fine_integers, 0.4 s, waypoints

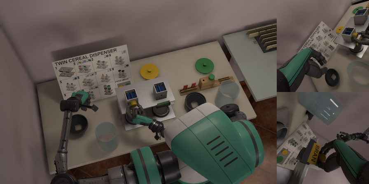R 468 136 942, 100 2 3, -2 99 14, 25, tips 15 27 124, 24 66 125, 6 68 125, -10 43 56, -22 41 51. L 468 374 1066, 0 1 -100, -91 42 0, 11, tips 15 -34 124, 24 -60 126, 6 -60 125, -10 -40 66, -21 -39 59. Base. Camera -319 304 2464, 49 -12 -86, -27 -96 -2
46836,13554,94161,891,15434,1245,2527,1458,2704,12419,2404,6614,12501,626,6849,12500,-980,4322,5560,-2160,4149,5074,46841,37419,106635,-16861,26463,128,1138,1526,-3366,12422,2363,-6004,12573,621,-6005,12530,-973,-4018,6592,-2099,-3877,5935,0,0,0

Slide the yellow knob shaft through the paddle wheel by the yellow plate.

46754,13549,94129,891,15436,1242,988,1609,4604,11904,2266,5812,12287,651,5759,12102,-1001,4267,5611,-2123,4150,5081,46838,37404,106642,-16861,26462,129,1216,1530,-3403,12427,2360,-5998,12573,626,-5977,12529,-977,-4007,6585,-2076,-3880,5946,-3,4,1
